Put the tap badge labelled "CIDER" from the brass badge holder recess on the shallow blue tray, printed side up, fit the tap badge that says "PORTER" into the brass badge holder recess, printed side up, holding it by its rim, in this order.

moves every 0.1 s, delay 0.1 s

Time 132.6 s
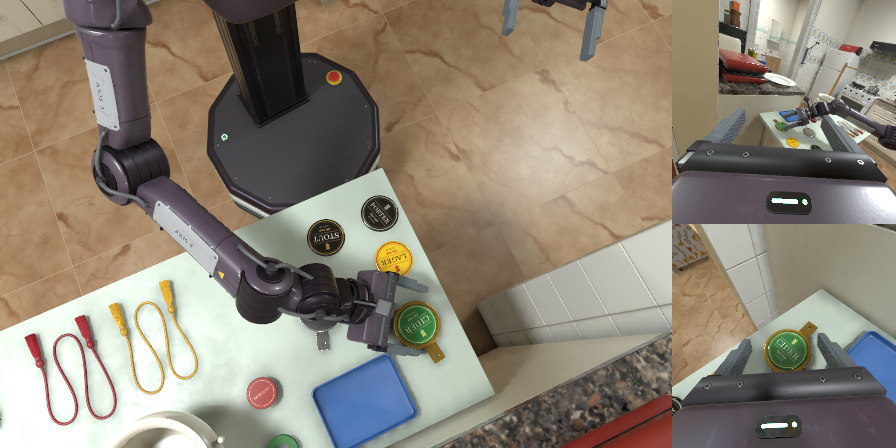C574 R532729271578561486483500401095e418692327 L568662361478507403404480520110e539701469

R500514499501500500500e506502502
R498509501
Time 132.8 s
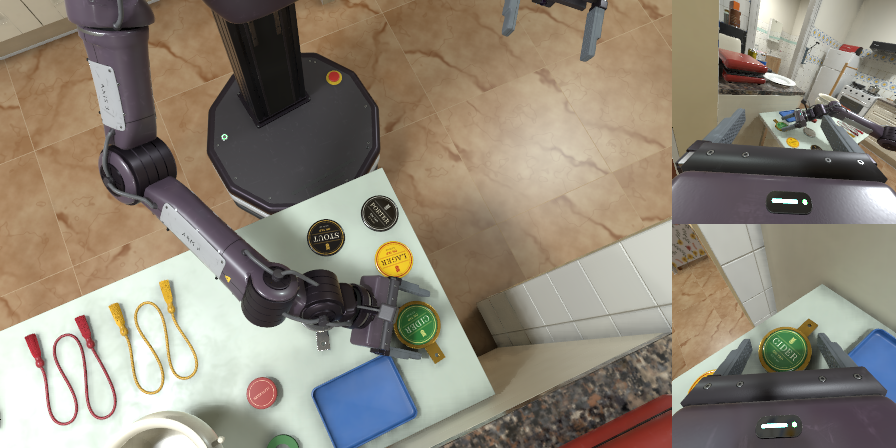C574 R533733270578561486483500401095e420692327 L569662361478507403404480520110e539701469

R499505501
hold
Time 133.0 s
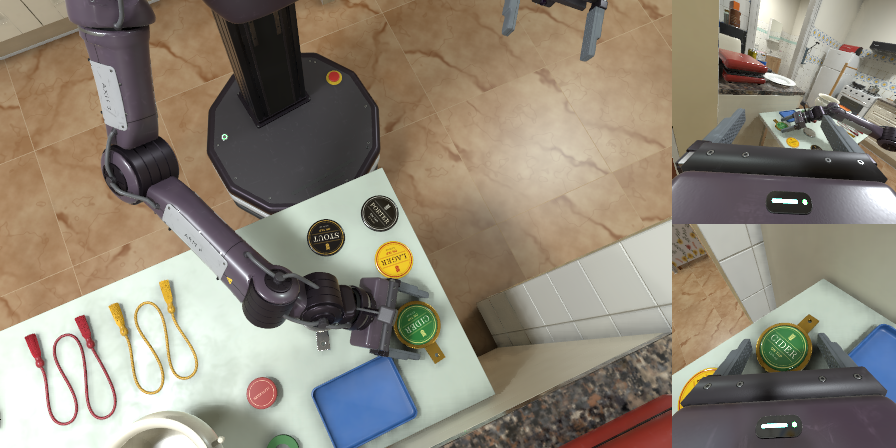C574 R532734270578561487483501401095e420693327 L568662361478507403404480520110e539701469

R500502501500500500500
hold
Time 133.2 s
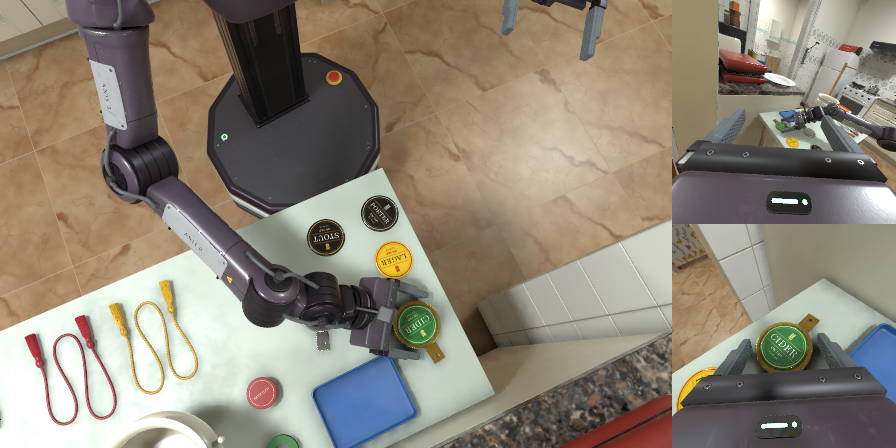C574 R532735270578561486483500401095e420693327 L568662361478507403404480520110e539701469

R499502501500500500475
hold
hold
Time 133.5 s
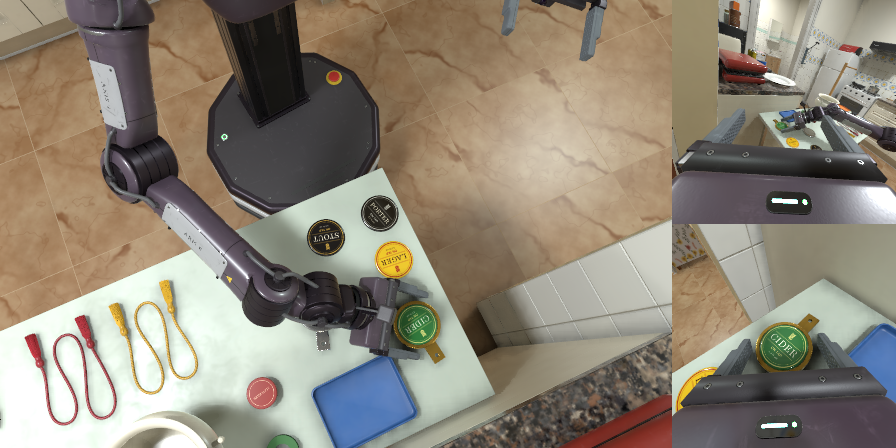C574 R532735270579560486483500401095e419693328 L568662361478507403404480520110e539701469

hold
hold
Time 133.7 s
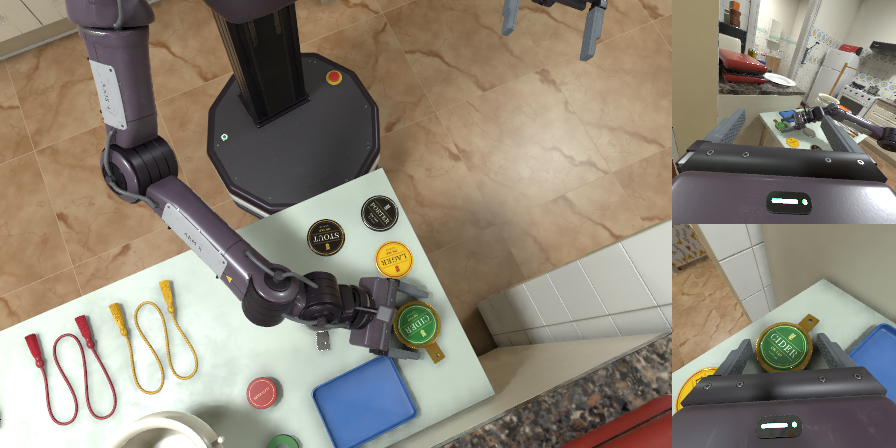C574 R532735271579560486483500401082e419693328 L568662361478507403404480520110e539701469

hold
hold
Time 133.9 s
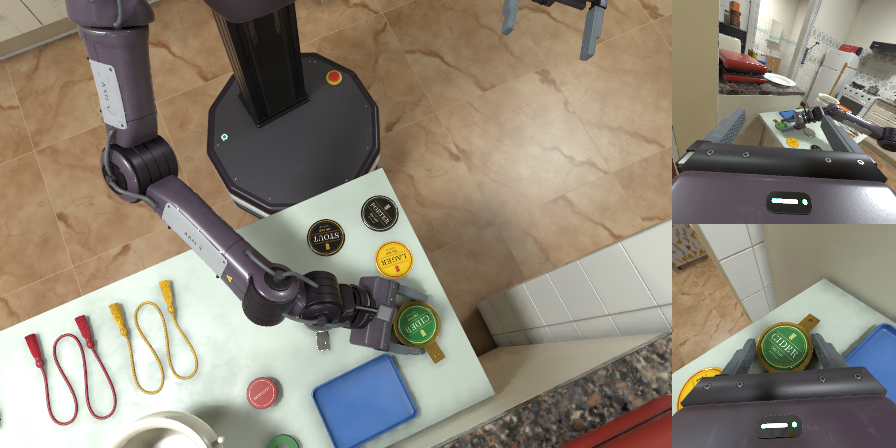C574 R532735271579560486483500401082e419693328 L568662361478507403404480520110e539701469

hold
R499495500
R499488499503502500500
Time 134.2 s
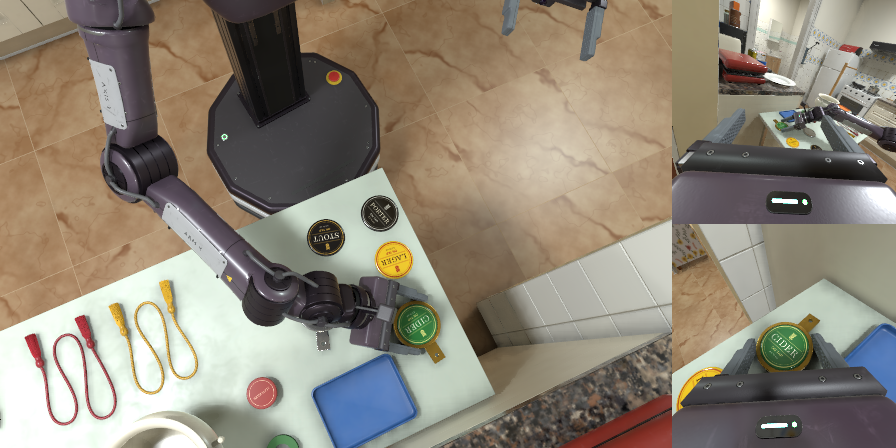C574 R532734271578561487483500401082e419693327 L569662361478507403404480520110e539701469

R499481496510510499500
R498478495518519499500
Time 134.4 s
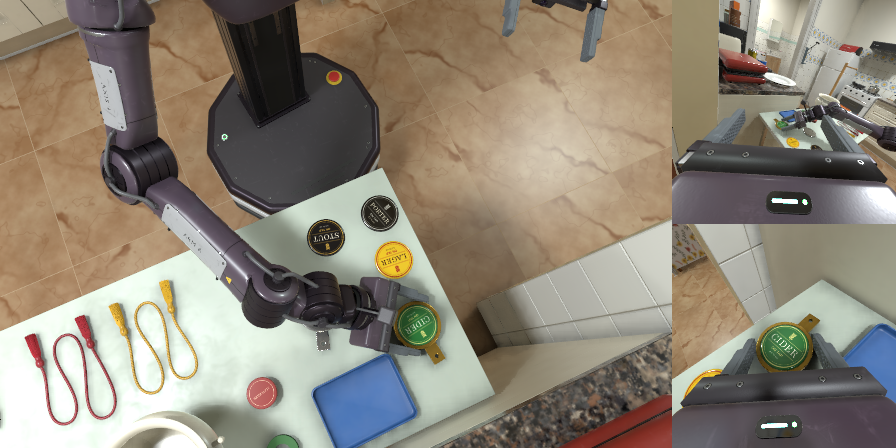C574 R532731270577562486476507403082e420692327 L569662361478507403404480520110e539701469

R496479493523525499500
R494481490525527499500
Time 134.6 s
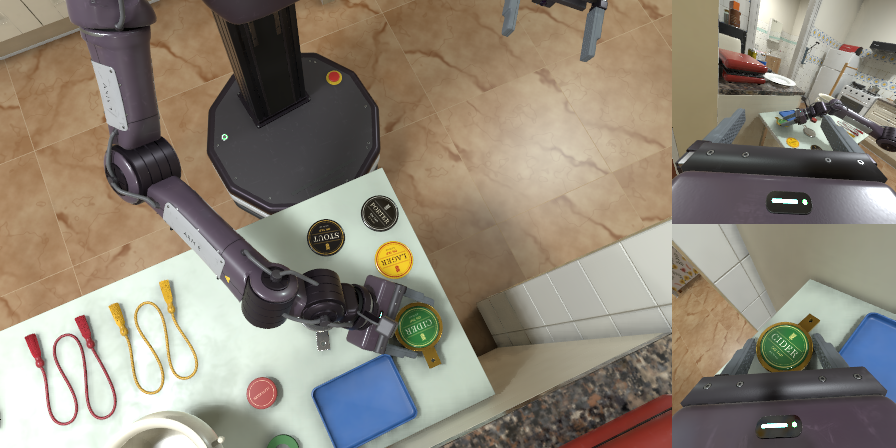C574 R532727268575564482459524412082e422693328 L568662361478507403404480520110e539701469

R494483487526528498500e518501501
R492485484525529497500e519501501
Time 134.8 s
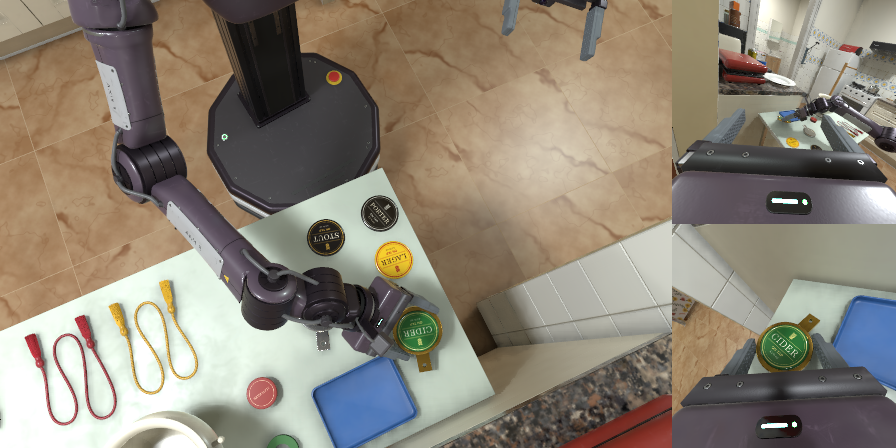C574 R530723265571567480442540429082e425693328 L568662361478507403404480520110e539701469

R491487483524529497500e518499499
R490487481524529497500e519496497
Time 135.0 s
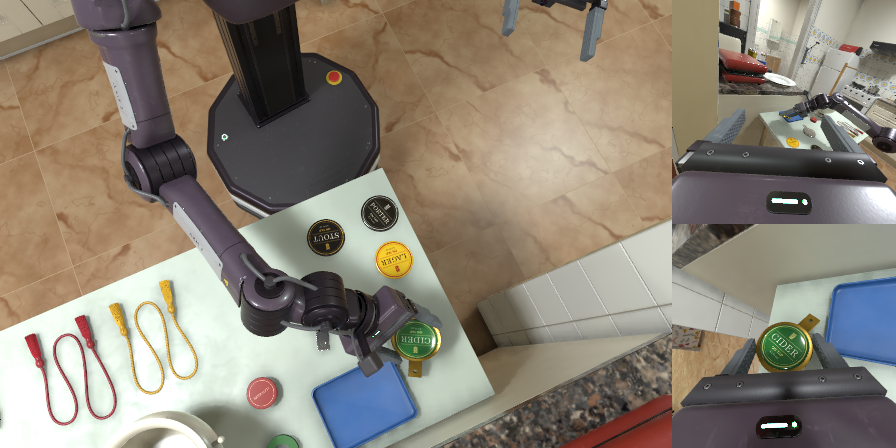C574 R528721261568570477430553452082e429693328 L569662361478507403404480520110e539701469

R490489480524530496500
R489491480523531496500
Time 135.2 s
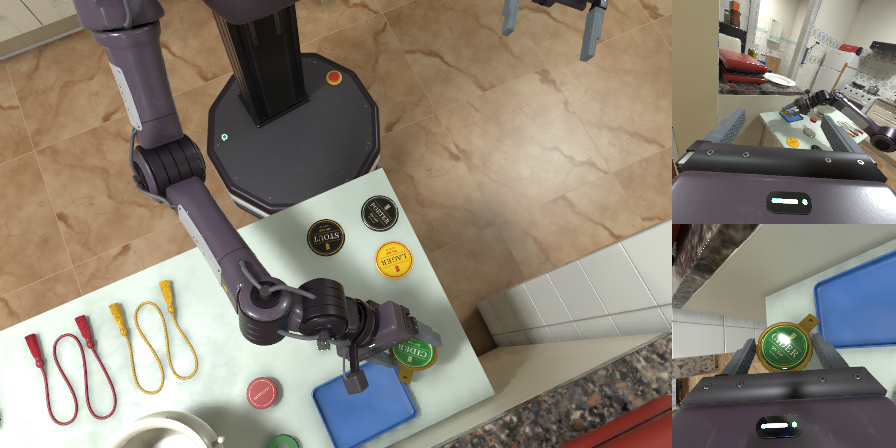C574 R526718257564572475423561480082e433692327 L568662361478507403404480520110e539701469

R488492479522531496500
R488492479521531495500
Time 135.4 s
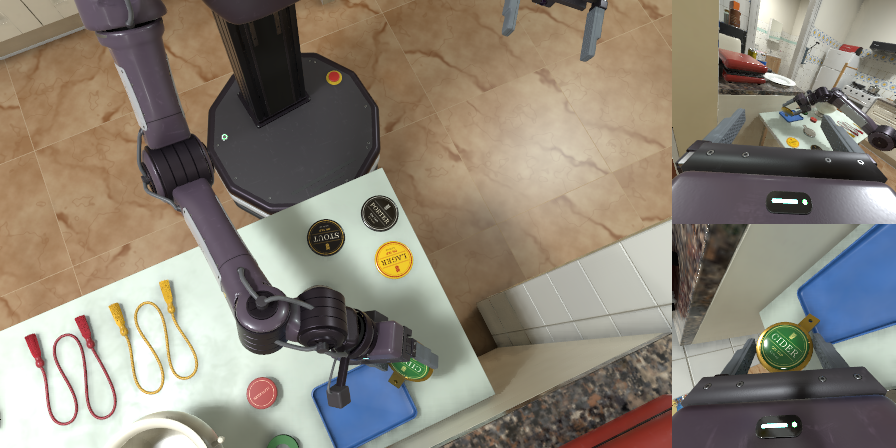C574 R524717252560575473424564509082e436691327 L569662361478507403404480520110e539701469

R488494479521531495500
R488495479521532495500e519492498
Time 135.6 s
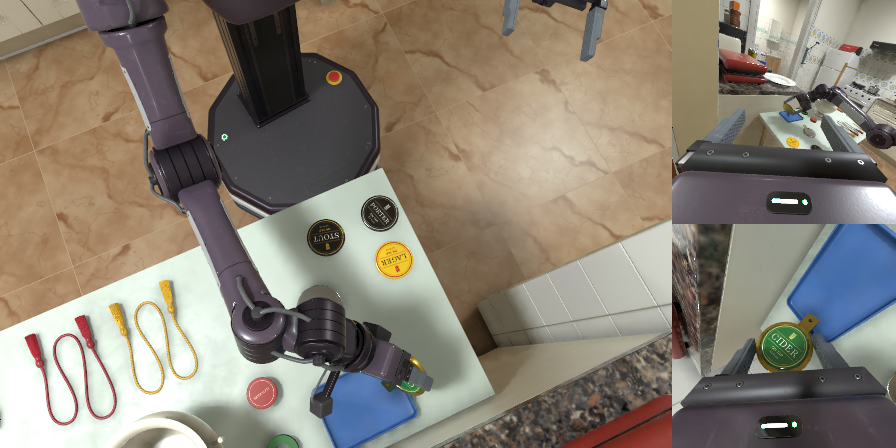C574 R522716247556578472432563537082e440689326 L568662361478507403404480520110e539701469

R489496480520532495500
R490497482519532495500
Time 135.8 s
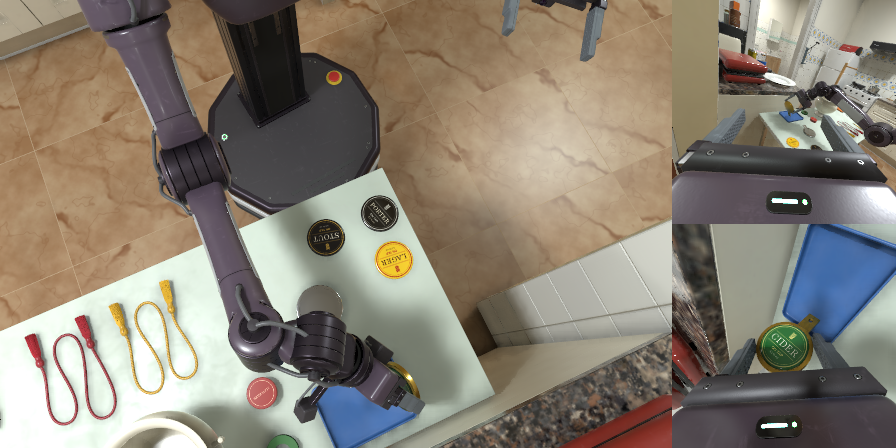C574 R519716242552580471446557562082e444688326 L569662361478507403404480520110e539701469

R490497483518533494500
R490499484518534494500
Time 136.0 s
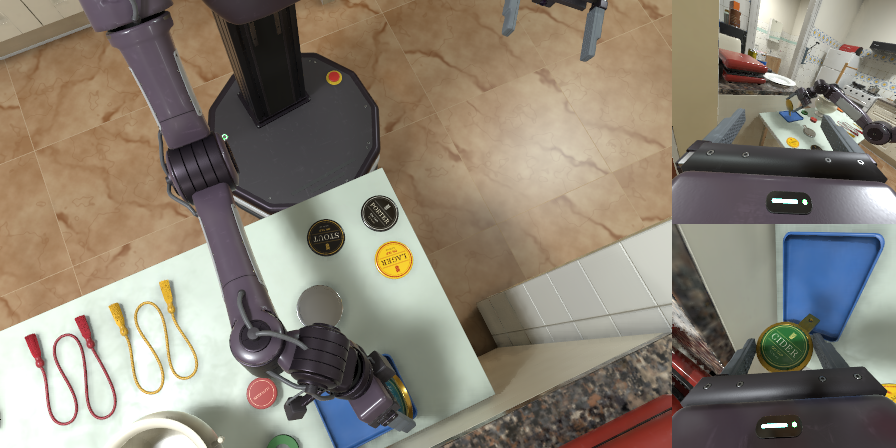C574 R517715238548582470467549581082e446686325 L569662361478507403404480520110e539701469

R491499486517533494500
R492500487516533494500
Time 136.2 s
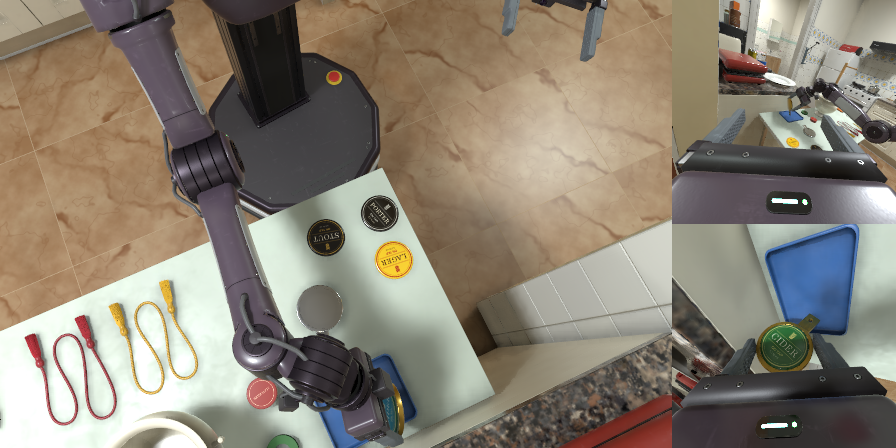C574 R516716235544585470491538592082e449685325 L568662361478507403404480520110e539701469

R493502489516534494500
R495504491515535494500
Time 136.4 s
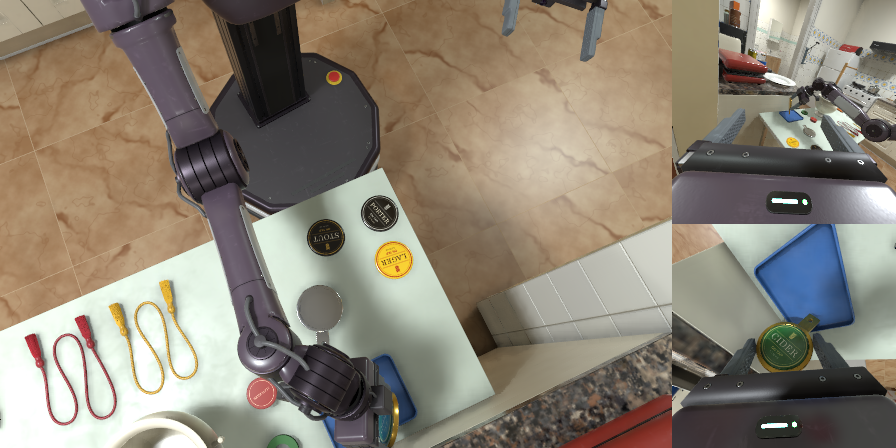C574 R514717232540587470517525595082e450683325 L568662361478507403404480520110e539701469

R497505493514534494500
R499506494513533492500
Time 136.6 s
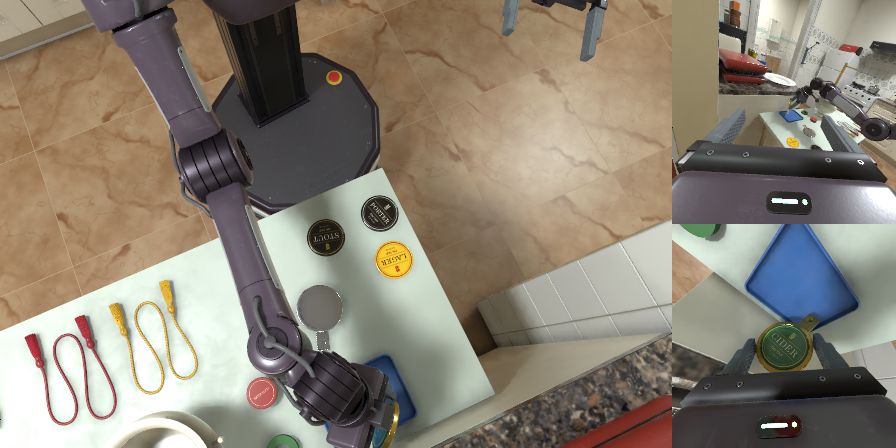C574 R514718230536588470543513589082e452682325 L569662361478507403404480520110e539701469

R500506496509528489500
R501506498504523486500
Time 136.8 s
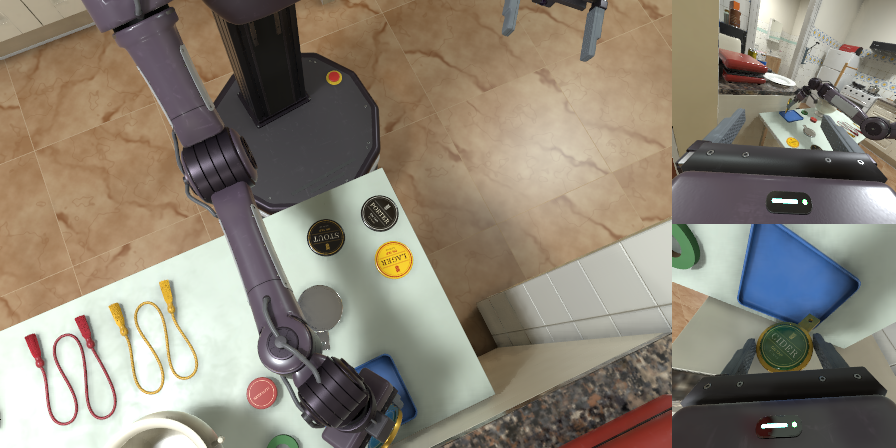C574 R514720229536588469562503578082e453683326 L569662361478507403404480520110e539701469

R501505499500519483500
R501504500497515483500
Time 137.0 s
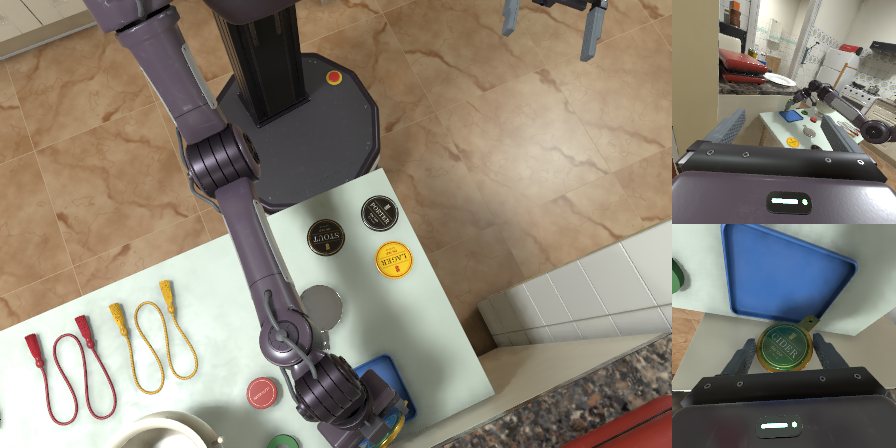C574 R515721229541583463573493568082e453687330 L569662361478507403404480520110e539701469

R499503501496511486500
R499501501497507489500
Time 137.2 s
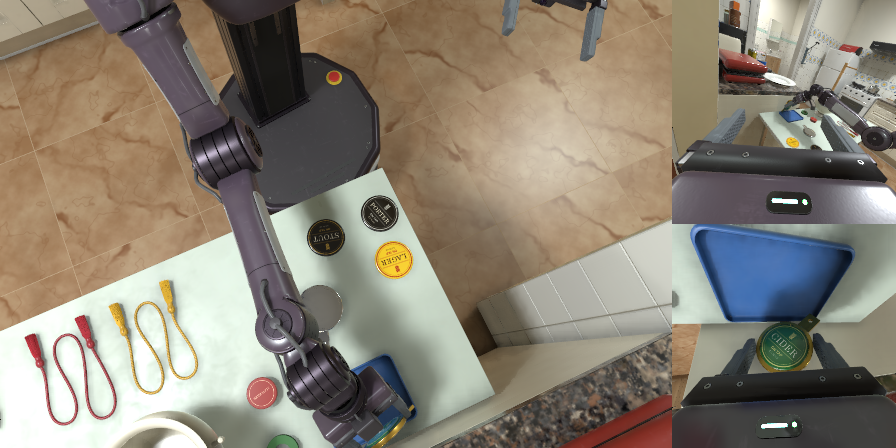C574 R515723229547577457578487561082e453691334 L568662361478507403404480520110e539701469

R499500500498505493500
R500499500498503496500
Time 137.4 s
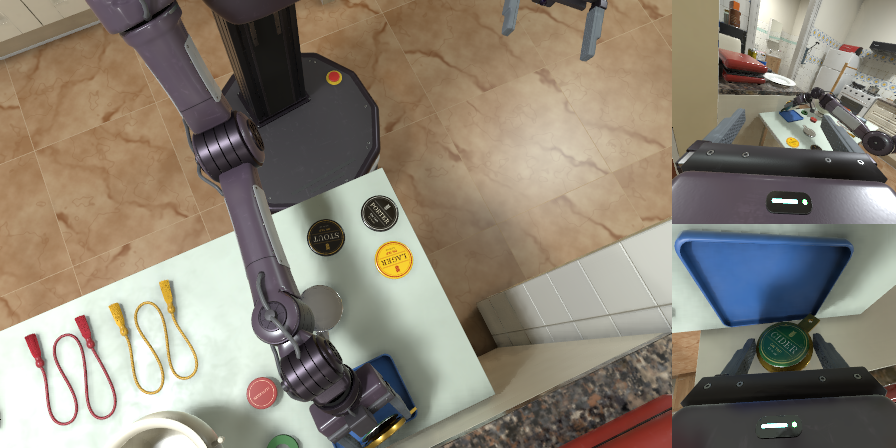C574 R515723229549574454579483558082e454693337 L568662361478507403404480520110e539701469

R499499501
hold
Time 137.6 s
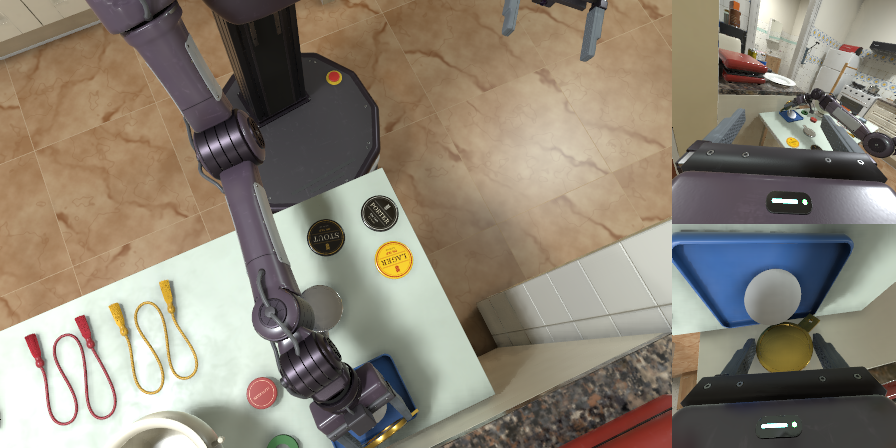C574 R515723229550573453580483558082e453693338 L569662361478507403404480520110e539701469

hold
hold
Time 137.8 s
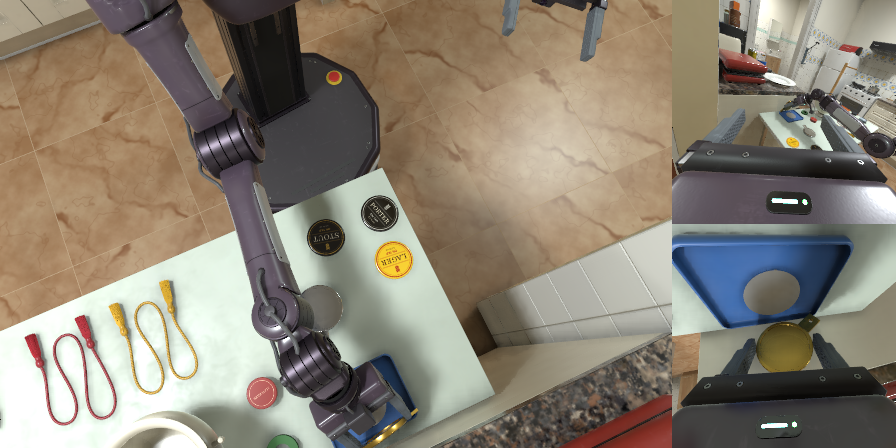C574 R515723229550573453580483558082e453693338 L569662361478507403404480520110e539701469

hold
R499496501497496501500
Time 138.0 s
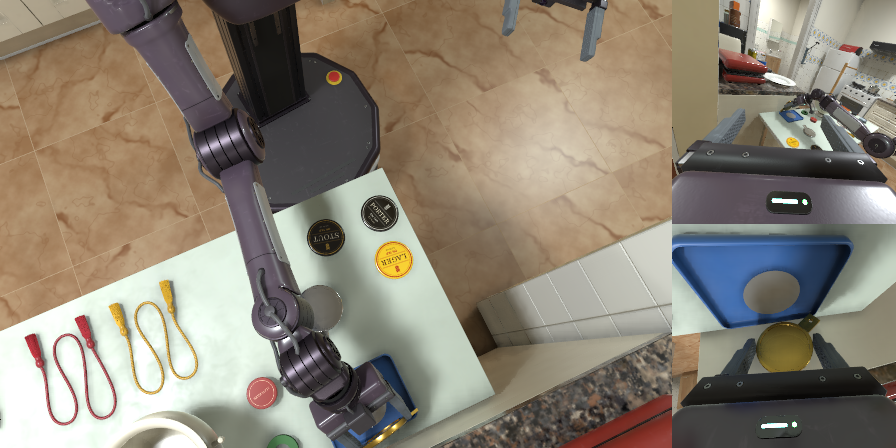C574 R515723229550573453580483558082e453693338 L569662361478507403404480520110e539701469

R499493501494491504500
R498490502489483508500
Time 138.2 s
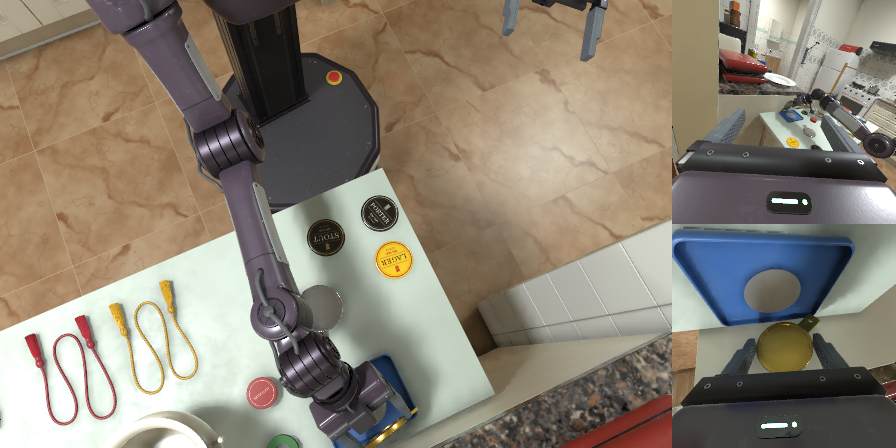C574 R515722229551573453576488563082e453693337 L569662361478507403404480520110e539701469

R499487504484475511500
R500486507481470513500
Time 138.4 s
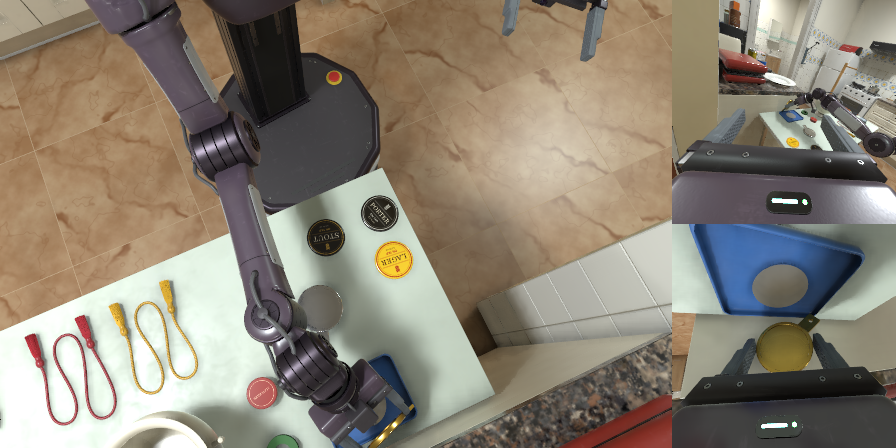C574 R515720229553572454564502577082e450693336 L569662361478507403404480520110e539701469

R501487508479468514500e490497491
R502489511477467515500e489498492
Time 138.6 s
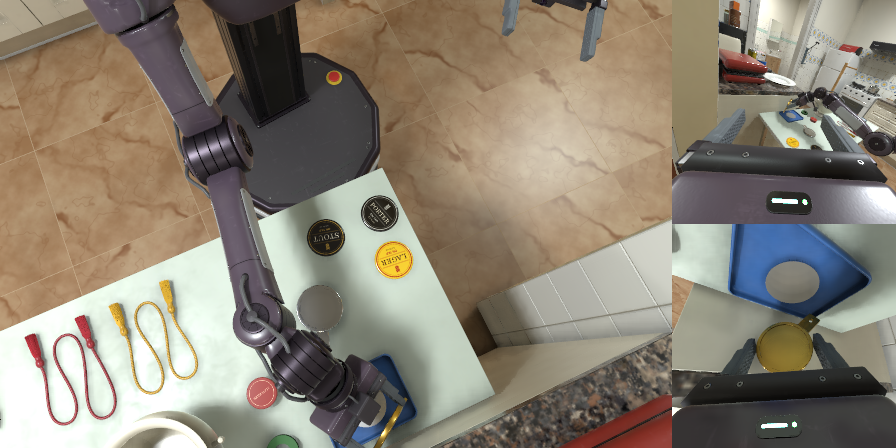C574 R515717231556571456542521588082e448693334 L568662361478507403404480520110e539701469

R504491514477466514500e487499492
R505494516476467514500
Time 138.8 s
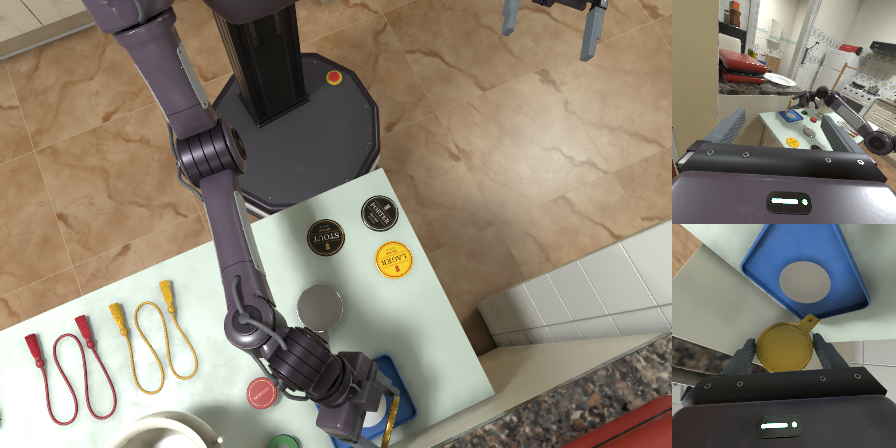C574 R516715234559570459515541590082e445693333 L569662361478507403404480520110e539701469

R507495518476467513500
R508497521476467513500
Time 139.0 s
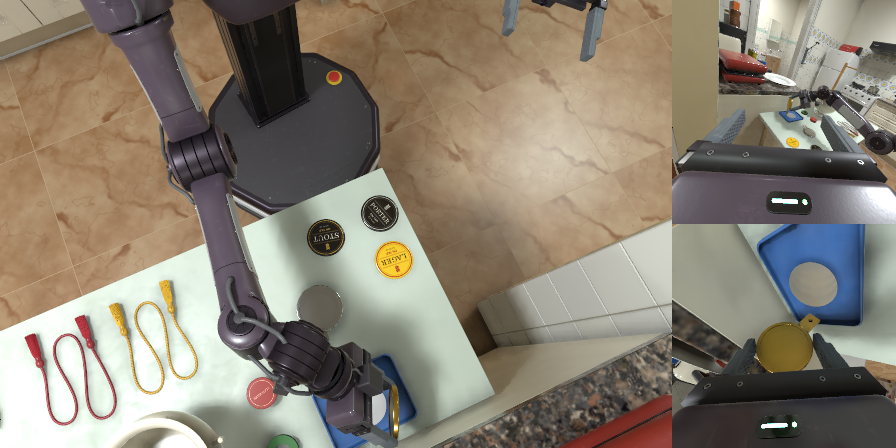C574 R518715238562568461488557581082e441694331 L568662361478507403404480520110e539701469

R508498522475467512500
R509499523474468511500
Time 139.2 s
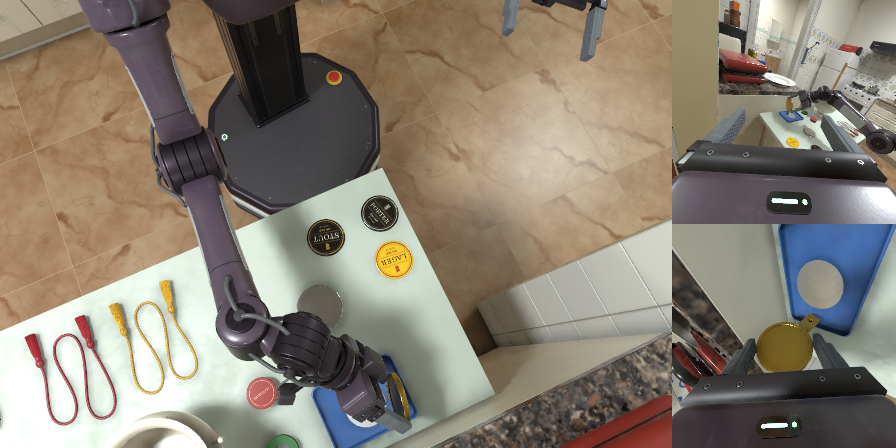C574 R520715242565567464463569563082e437694330 L568662361478507403404480520110e539701469

R510501524474468511500e485501497
R510502525474468511500e486500498
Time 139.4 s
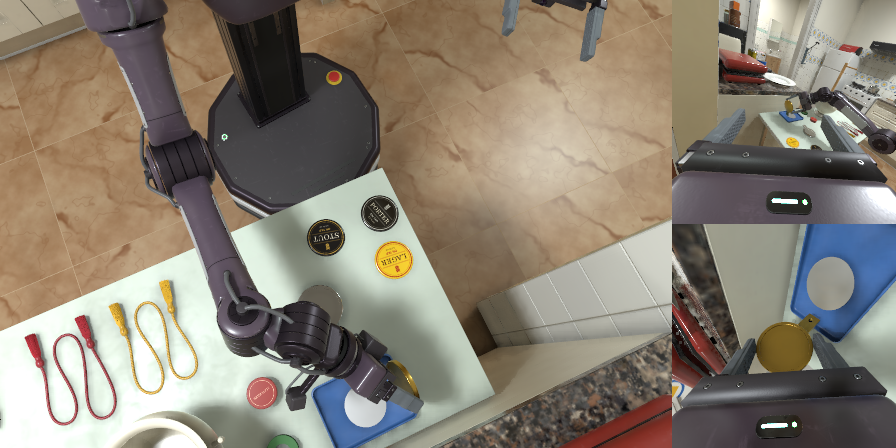C574 R522715248567566467444575536082e433694330 L568662361478507403404480520110e539701469

R510504525473468510500e485499497
R510506524472468509500
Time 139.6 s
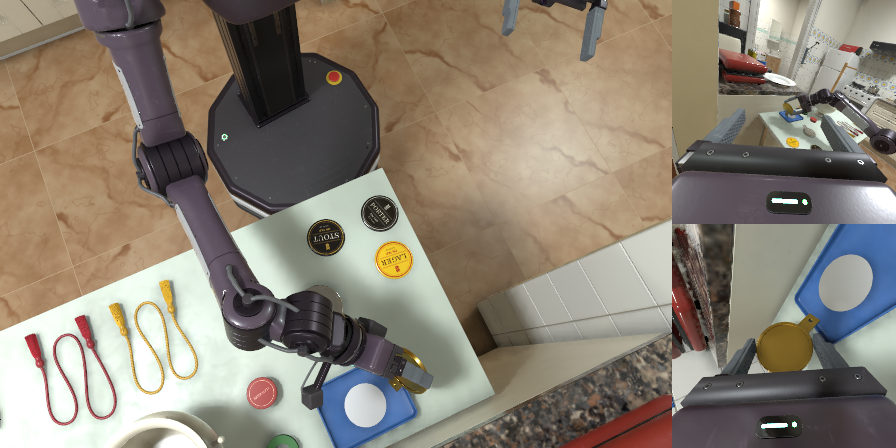C574 R525716253570565470433574506082e429694329 L569662361478507403404480520110e539701469

R510508523472469508500
R509509523472469508500
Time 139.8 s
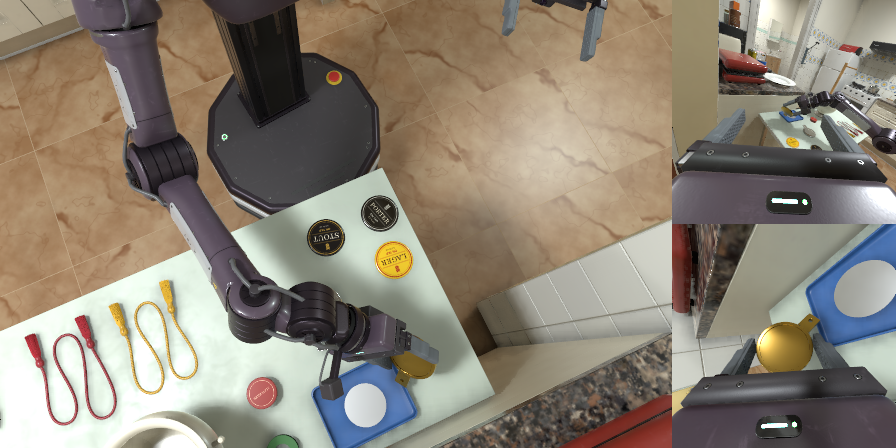C574 R528718258572564473431567474082e426694329 L568662361478507403404480520110e539701469

R508511522471469508500
R507513519471469507500
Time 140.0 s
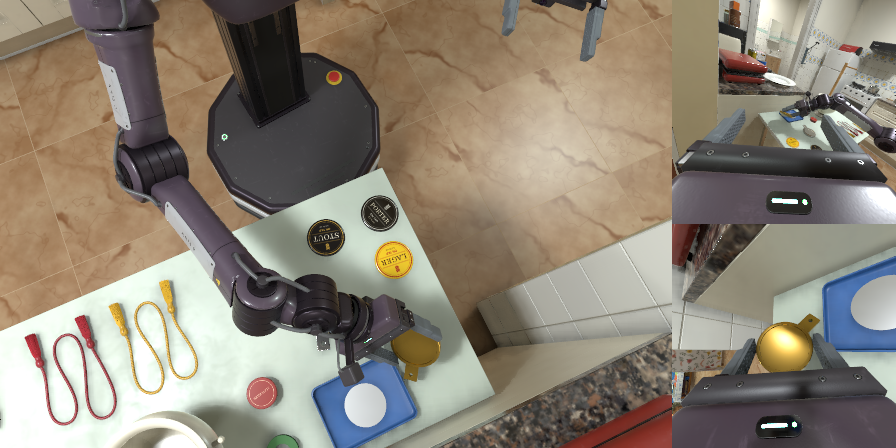C574 R530721263574563477437554444082e422693328 L568662361478507403404480520110e539701469

R505515517471469506500e492496496
R504514514473472505500
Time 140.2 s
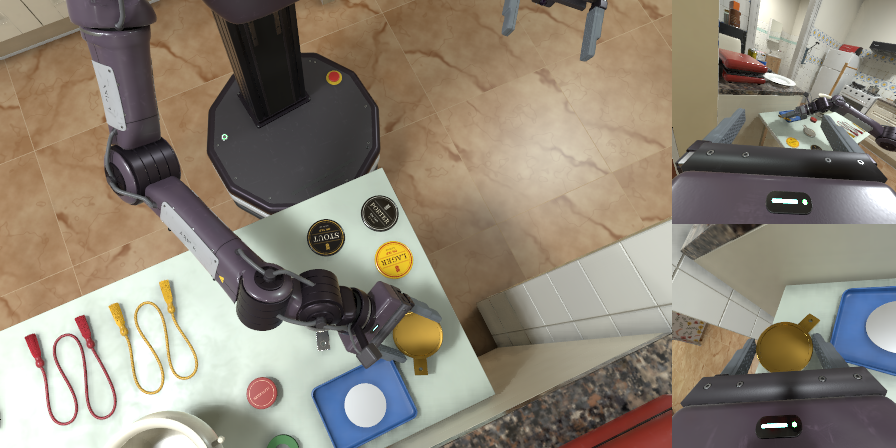C574 R531725266576562481451536421082e420692327 L568662361478507403404480520110e539701469

R503514511476476504500
R501512507481481503500
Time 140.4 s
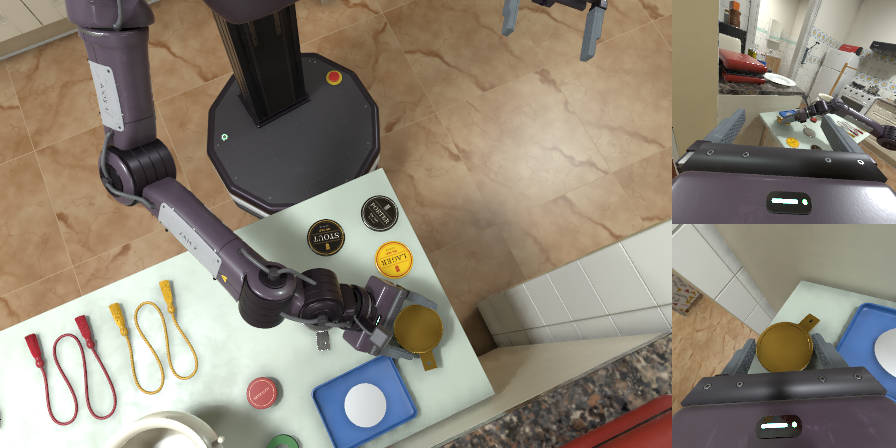C574 R532728269577561484466518408082e418691326 L568662361478507403404480520110e539701469

R500511505485486502500
R500509504490490501500
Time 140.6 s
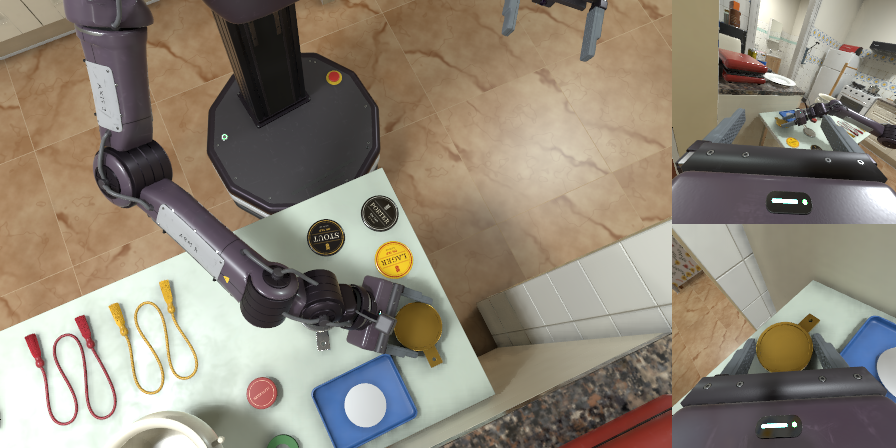C574 R532731270578561485477507403082e417690325 L568662361478507403404480520110e539701469

R499508503494493500500
R499506501496497500500
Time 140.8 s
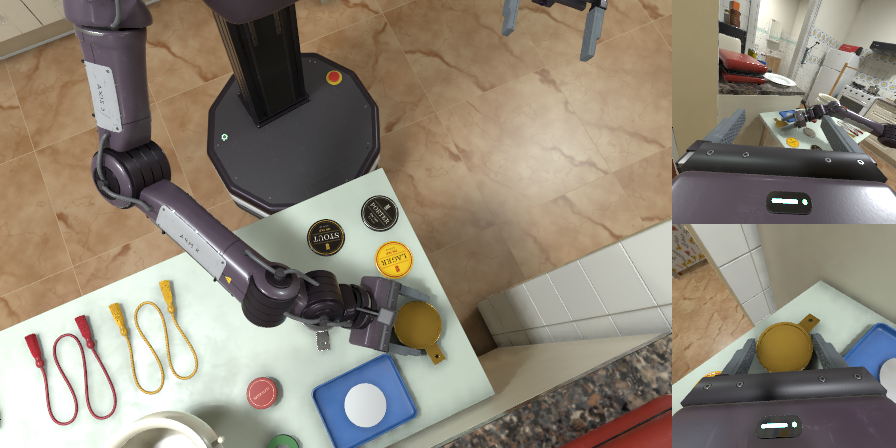C574 R532733270579560487482502402082e417690325 L568662361478507403404480520110e539701469

R499504501498499500500
R499501501
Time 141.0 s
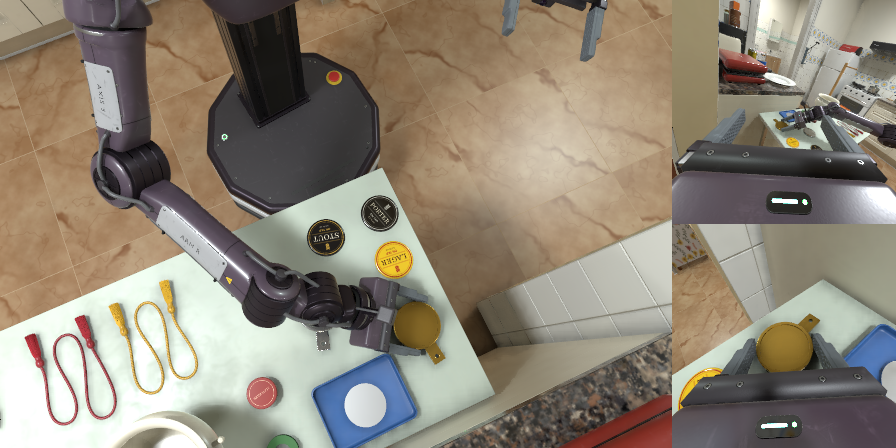C574 R532734270578560487483500401082e417690325 L568662361478507403404480520110e539701469

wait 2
R500499501500500500510
R500499501500500500507
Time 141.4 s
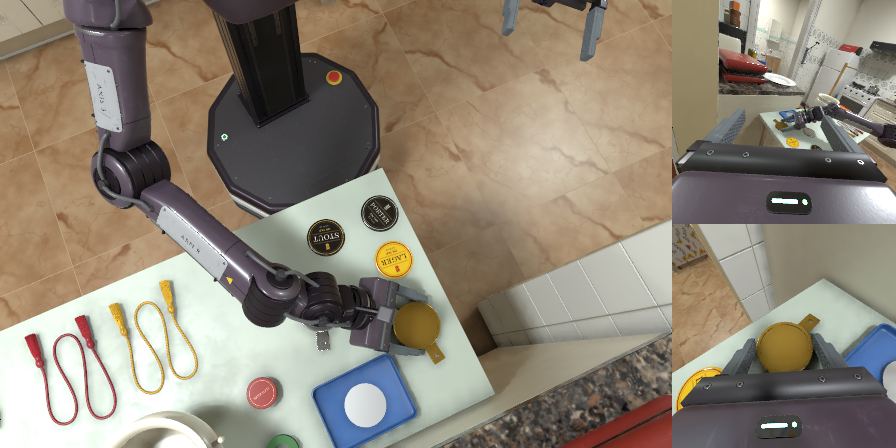C574 R532735270578560487483500401082e417690325 L568662361478507403404480520110e539701469

R499499501
hold
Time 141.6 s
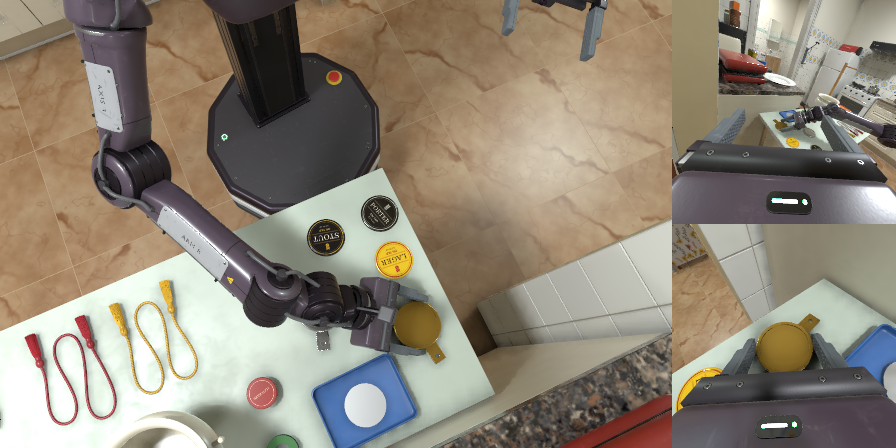C574 R533735271578561487483500401082e418690325 L568662361478507403404480520110e539701469

hold
hold
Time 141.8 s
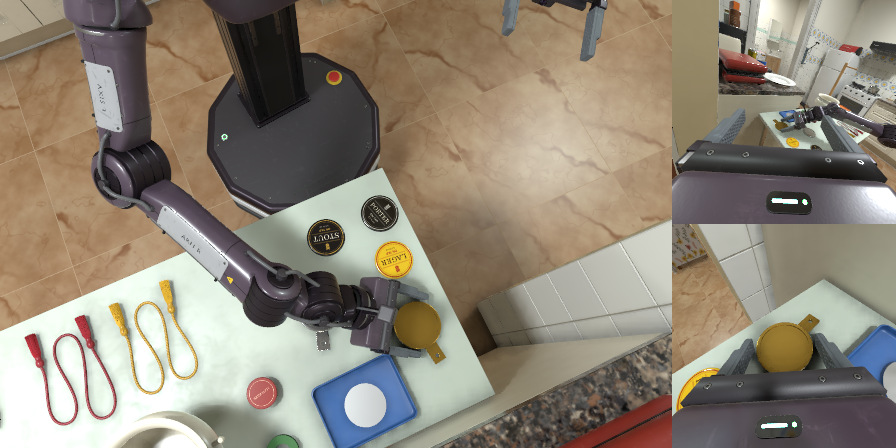C574 R533734271579560487483500401089e417690325 L568662361478507403404480520110e539701469

hold
hold
R499493500
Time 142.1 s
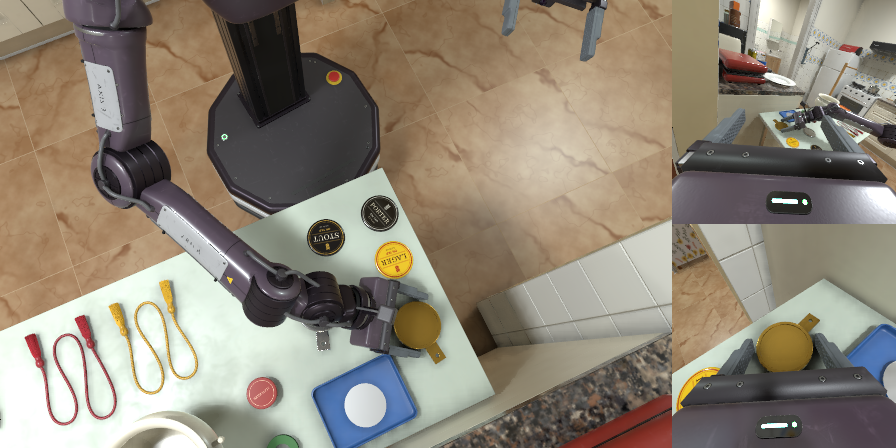C574 R532734271578561487483500401089e417690325 L568662361478507403404480520110e539701469

R498485499500501500500
R493475493500504500500
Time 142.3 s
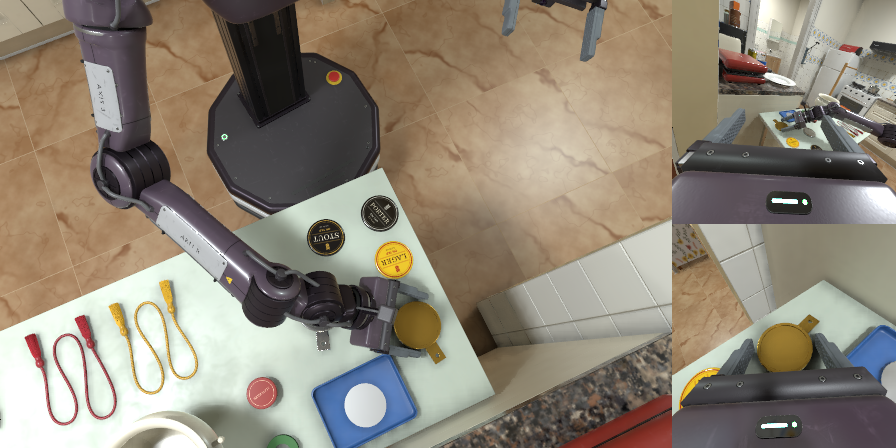C574 R532731270578561486482500402089e417689324 L569662361478507403404480520110e539701469

R487471486500508499497
R476480473499515498500
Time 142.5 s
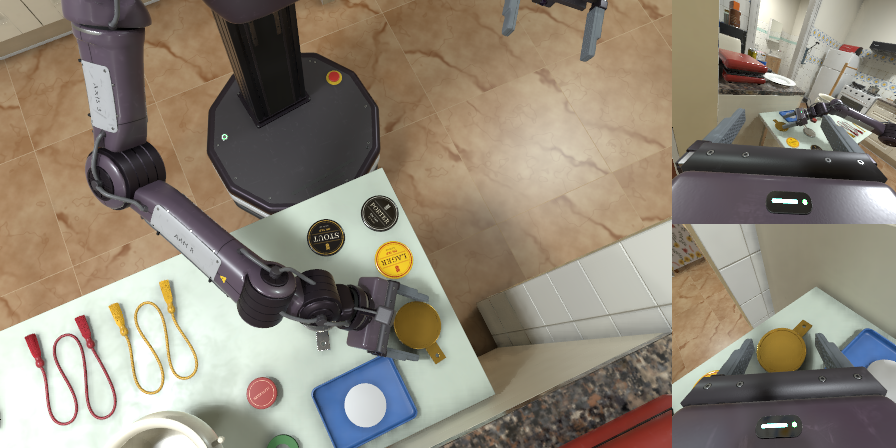C574 R530725267578560482477500403089e414688324 L569662361478507403404480520110e539701469

R467493462499521498500e483505508
R463498458499523498500e485506510
